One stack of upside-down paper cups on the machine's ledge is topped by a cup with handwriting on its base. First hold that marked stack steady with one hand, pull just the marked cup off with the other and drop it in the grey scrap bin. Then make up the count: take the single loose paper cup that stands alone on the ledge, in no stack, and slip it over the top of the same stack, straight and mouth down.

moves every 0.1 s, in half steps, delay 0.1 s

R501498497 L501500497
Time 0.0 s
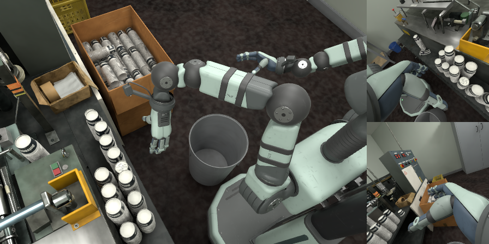C561 R566696416409524466466502594081t513490603i518589604m503590605r489590602e673645405 L481679333465592516471473592081t513510603i518411604m503411605r489410602e560622325

hold
Li501500500r500509501
Lm501500500r500536496
Li502500500m502500500r502554473
Lr502546457
Lr502523461
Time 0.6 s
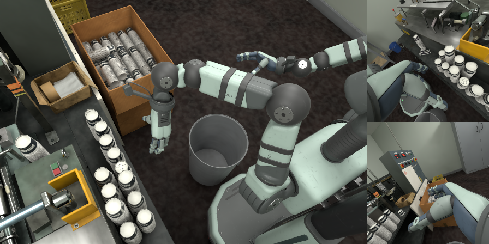C561 R566696416409524466466502594081t513490603i518589604m503590605r489590602e673645405 L481679333465592516471473592081t513510603i519411604m505411605r491463580e560622325

hold
hold
Lr500500496
Lr500499496
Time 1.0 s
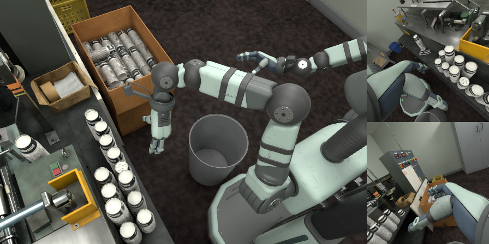C561 R566696416409524466466502594081t513490603i518589604m503590605r489590602e673645405 L481679333465592516471473592081t513511603i520411604m505411605r491467558e560622325

Ri501500500r500491501
Rm501500500r500464495
Ri502500500m502500500r502446473
Rr502455456
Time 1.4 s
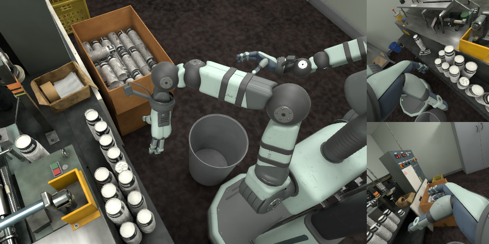C561 R566696416409524466466502594081t513490603i519589604m504590605r489567602e673645405 L481679333465592516471473592081t513511603i520411604m505411605r491466555e560622325

Rr502478459
Rr501496477
hold
Rr500500497 Li500501501
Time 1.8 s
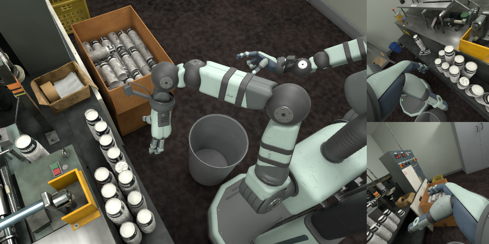C561 R566696416409524466466502594081t513489603i520589604m505590605r492533557e673645405 L481679333465592516471473592081t513511603i520411604m505411605r491466555e560622325

L501512502498498504500t500496501i500506501m500504500
L499532506492496510500t500493501i500507501m500507500
L498554508486492516500t500490501i500504500m500510500
R500500500 L499572513483490521500t500494500i500499499m500505500
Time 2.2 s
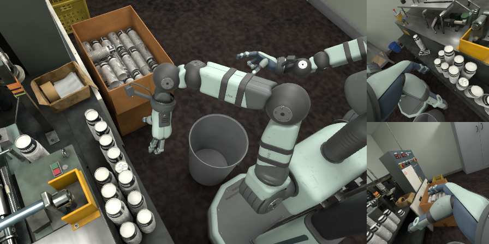C561 R566696416409524466466502594081t513489603i520589604m505590605r491533555e673645405 L481683334460591511470475592076t513506604i520419607m505415605r491466555e559623327

L498584516479488523500t500496500i500497498m500504500
L496590517479488526500i500497498m500502500
L496592517479488526500i501497498
L496592517479488526500i501497498e456556569
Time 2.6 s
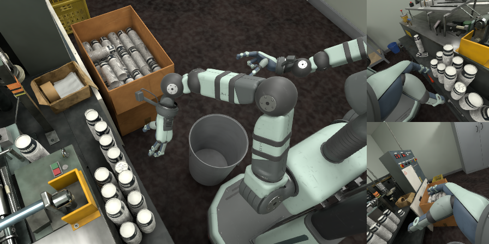C561 R566696417409524466466502594081t513489603i520589604m505590605r491533555e673645405 L480702337444582494466484593067t513500604i519421607m505421605r491466555e554630338

L496596517477488527500t500496500i501493498m500501500e445568569
L496596517477488527500t500488501i500497500m500505500r500500499e441584571
L496594517479488526500t500501500i500495498m501500500r501500500e450600573
L498594518479488526500t500503500i500499499m500499500e460618571
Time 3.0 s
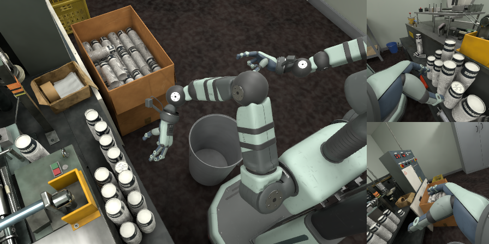C561 R566696417409524466466502594081t513489603i520589604m505590605r491533555e673645405 L478722340430567475460493591061t513494605i520418607m505423605r491466555e542648353

L498588516480488525500i500501499r500500501
L499582513481488522500i500503500
L499568510483492518500i500502500
L498554508488494515500t500501500i500502500
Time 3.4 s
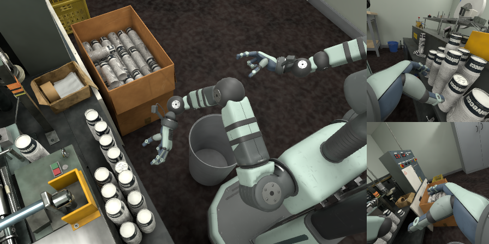C561 R566696417409524466466502594081t513489603i520589604m505590605r491533555e673645405 L477740343423549459452499588066t513499605i520419606m505421605r492466556e540674365

L498532504494496509500
L500512500
hold
hold
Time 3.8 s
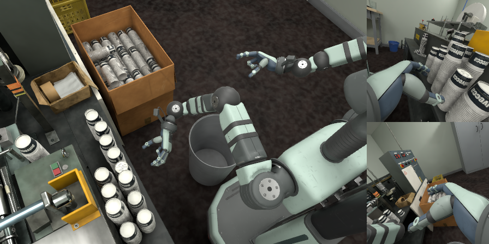C561 R566696417409524466466502594081t513489603i520589604m505590605r491533555e673645405 L477746344421542455450500587066t513500605i520421606m505421605r491466556e541682367

hold
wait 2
L499498496
hold
hold
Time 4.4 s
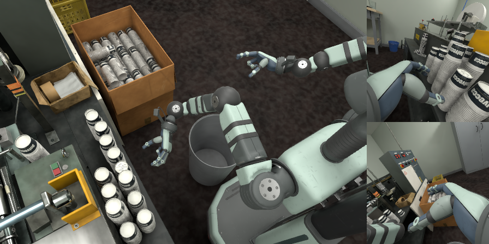C561 R566696417409524466466502594081t513489603i520589604m505590605r491533555e673645405 L477745344421542455450500587066t513500605i520421606m505421605r491466556e541682366

L499502496
L496522493
L489546490
L483566489
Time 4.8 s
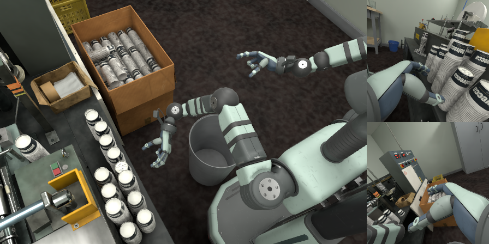C561 R566696417409524466466502594081t513489603i520589604m505590605r491533555e673645405 L476750343421542455450500587066t513500605i520421606m505421605r491466556e539686366

L480576487
L475566483
L467548479
L460524476
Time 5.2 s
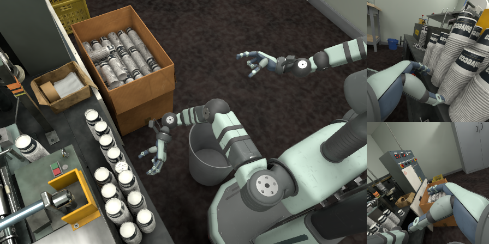C561 R566696417409524466466502594081t513489603i520589604m505590605r491533555e673645405 L470764340421542455450500587066t513500605i520421606m505421605r491466556e534700364

L458508475
L464500478
L474498481
L479498485
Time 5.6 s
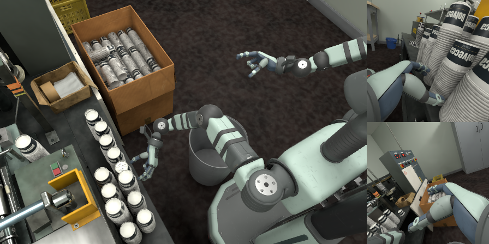C561 R566696417409524466466502594081t513489603i520589604m505590605r491533555e673645405 L461765335421542455450500587066t513500605i520421606m505421605r491466556e529702362

L480498487
L480498487
L480498487
L481500486
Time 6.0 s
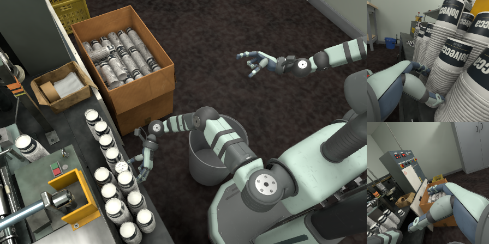C561 R566696417409524466466502594081t513489603i520589604m505590605r491533555e673645405 L457765333421542455450500587066t513500605i520421606m505421605r491466556e527703360

L481500486
hold
L497498495
hold
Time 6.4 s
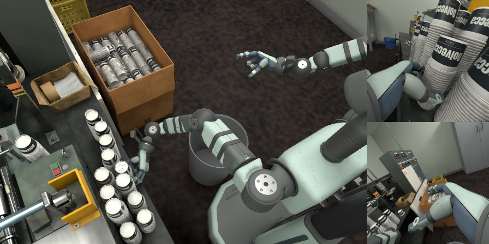C561 R566696417409524466466502594081t513489603i520589604m505590605r491533555e673645405 L455765331421542455450500587065t513500605i520422606m505422605r491466556e525704359

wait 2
Lt500497500i500502500m500503500
Lt500496500i500503500m500505500
Lt500496500i500503500m500505500
Lt500496500i500503500m500505500
Lt500496500i500503500m500505500
Lt500501500i500504500m501500500
Li500499500m500499500
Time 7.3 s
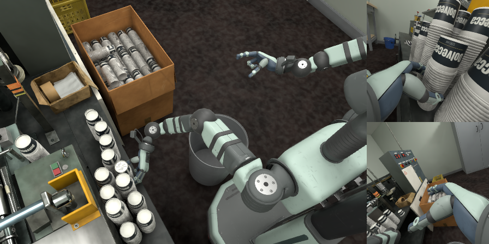C561 R566696417409524466466502594081t513489603i520589604m505590605r491533555e673645405 L455765331421542455450500587058t513497605i520425606m505427605r491466556e525704359

Lt500494500i500501500m500502500r500500499
Lt500487500i500503500m500506499r500500497
Lt501484499i500506500m500508499
Li500507500m500508499
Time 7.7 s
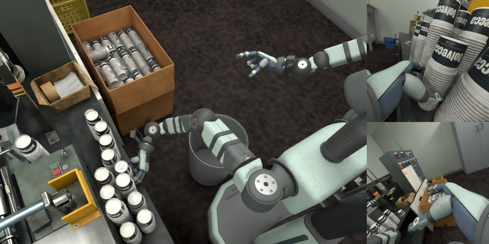C561 R566696417409524466466502594081t513489603i520589604m505590605r491533555e673645405 L455765331421542455450500587055t513494604i520426606m506427605r491466553e525704359

Lt501486499i500508500m500509499r500500498
Lm500510499r500500498
Lt500486499r500500498
Li499507500m499509499r500500498
hold
Lr500499498
L502498499
hold
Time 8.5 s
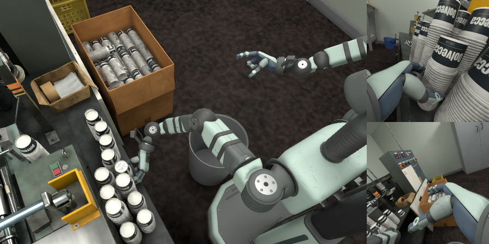C561 R566696417409524466466502594081t513489603i520589604m505590605r491533555e673645405 L455765331421542455450500587055t513495604i520427606m505428605r491465549e525704359

Lm500508499r500499498
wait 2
Rt500503501i500494501m500497500 L507492500
Rt500507501i500492501m500493500 L515488505
Rt500510501m500490500 L528488513
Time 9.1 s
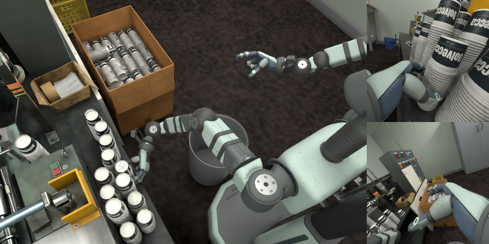C561 R566696417409524466466502594081t513492604i520584605m505587605r491533555e673645405 L456764332421542455450500587053t512494604i519427606m505429605r491464547e526702360

Rt500506500i500495500m500495500 L542492520500502500500t501485499i500508500m500508499r500499500
Rt500505500i500496500m500495500 L551494527500506500500
Rt500504500i500498500 L553494530500512500500
Rt500516501i500492501m500491500r500501498 L548494531500520500500
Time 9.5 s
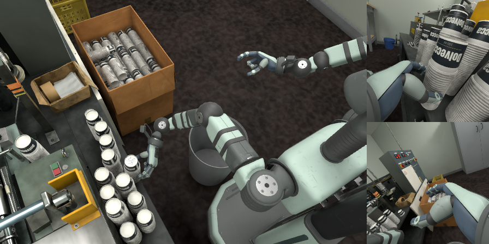C561 R566696417409524466466502594066t513500604i520578605m505579605r491533555e673645405 L466763338419543459455500589053t512494604i520427606m505429605r491464547e532697363

Rt500501500i500499500m500498500r500501500 L541496526501528502500
Rr500500501 L534498523501532502500
L532498524500534500500
L530498524500534500500
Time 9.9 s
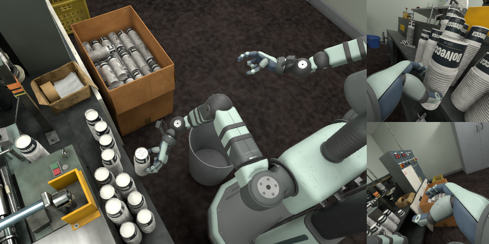C561 R566696417409524466465502594062t513502605i520577605m505577605r491534556e673645405 L474763345412542479477500597053t512494604i520427606m505429605r491464547e538689366

Rt500499500 L530498524498534501500e518486505
L530500524498536501500e514488503
R498500497 L527500523500536500500e519486504
R485504495504496495500 L528498525500534500500e525488505
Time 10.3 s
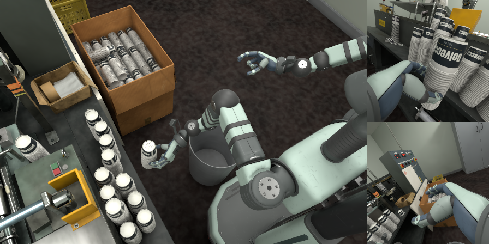C561 R565696417409524466465502594063t513501605i520577605m505577605r491534556e673645405 L481763352410542507507500600053t512494604i520427606m505429605r491464547e542686367

R470510491506494491500 L528498525500534500500e519492504
R457518489510492489500 L526498526500534500500e514496503
R449522488510488486500 L526500529500536500500e519500504
R444524487512486485500 L525500531500536500500e525500505
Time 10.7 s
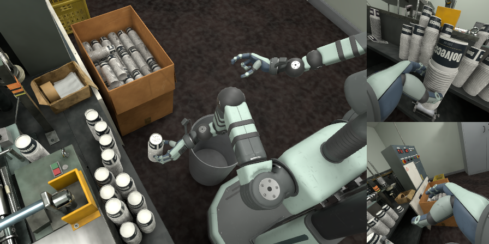C561 R557700415414533462459500591063t513501605i520577605m505577605r491534556e662643406 L486763359414543528530500595053t512494604i520427606m505429605r491464547e546684368

R441526486514488484500 L523498532501534502500e522504505
R438526485514488481500 L522498534501534502500t502484499e517506504
R434526483514486481500 L521500536500536500500e511506502
R434528483514484481500 L521498539500536500500e511504502
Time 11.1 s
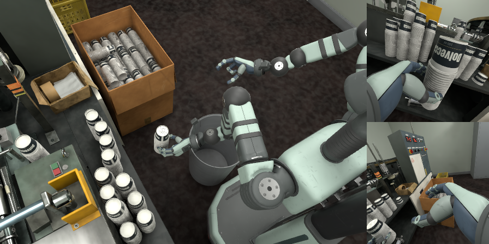C561 R542708412425550457448496586063t513501605i520577605m505577605r491534556e645641404 L492762369426542552557500582053t513494604i520427606m505429605r491464547e550685369

R435528485514486481500 L520498542500536500500e521506503
R435528485514486481500 L518498546498536501500e518506502
R435528485514486481500 L515498550500534500500e497508499
R434528483514486481500 L513498553500534500500e487502499
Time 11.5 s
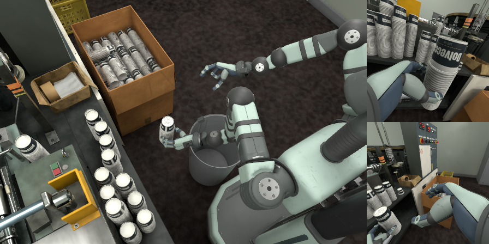C561 R530714409437563455440496580063t513501605i520577605m505577605r491534556e629642400 L496762379440542568575500566053t513494604i520427606m505430605r491464547e553686369

R434528483514486481500 L513498556500536500500e497502499
R435528485515486483500 L511498557500536500500e494500499
R435528485515486483500 L512496559500536500500e483500496
R440528484512486482500 L510498553501532502500e479496497
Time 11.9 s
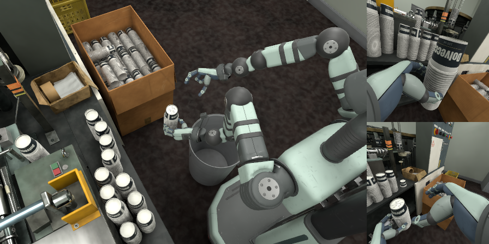C561 R516721407451576457431496572063t513501605i520577605m505577605r491534556e614647395 L499762392460542581590500544053t513494604i520427606m505430605r491464547e551685369

R442526485514488484500 L511498546500528500500e478498495
R449522488513490487500e450540485 L508498535500522500500e475494495
R456518488510490489500e461544495 L506498524500516500500e478494495
R466514491508492490500e470542498 L503500512500508500500
